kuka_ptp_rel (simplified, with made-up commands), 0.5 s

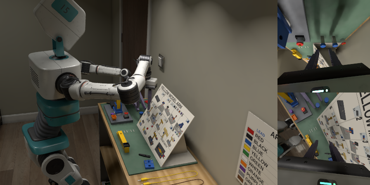R joints 108 61 -94 108 -78 99 7, 422 -297 1006, 0 0 -100, 65 -76 0, 50. L joints 68 17 -75 74 101 -53 -47, 524 -119 890, 0 -77 -64, 100 0 0, 42. Torso joints 341. Base. Camera -354 -1464 1706, 49 77 -40, 85 -53 3

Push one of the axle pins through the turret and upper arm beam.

L: PTP_REL {A1 -2.16, A2 -0.54, A3 -0.06, A4 -1.61, A5 -0.45, A6 0.93, A7 -2.32}
